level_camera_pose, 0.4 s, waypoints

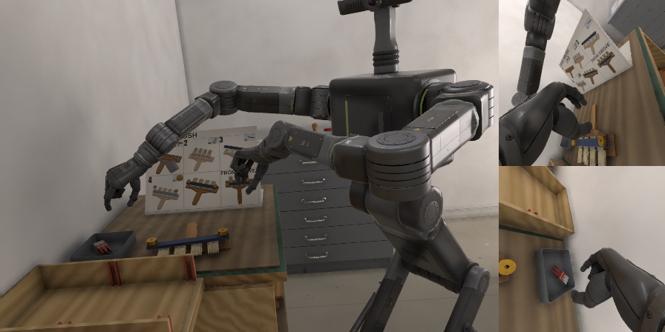R -397 327 960, -37 90 23, -73 -12 -67, 28, tips 14 17 124, 15 77 125, 7 43 74, -10 40 66, -22 39 60. L -41 301 958, -45 88 14, 37 33 -87, 36, tips 15 -22 125, 24 -72 125, 6 -73 125, -10 -40 66, -21 -39 60. Base. Camera 473, -3 25 97, 100 10 0
R401582490463590523427488433028t500500500i500500500m500500500r500500500l500500500 L490575489455588514537533413036t500500500i500500500m500500500r500500500l500500500 B500500500

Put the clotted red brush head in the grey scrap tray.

R409573494457588518430480432028l500500499 Lt501501500
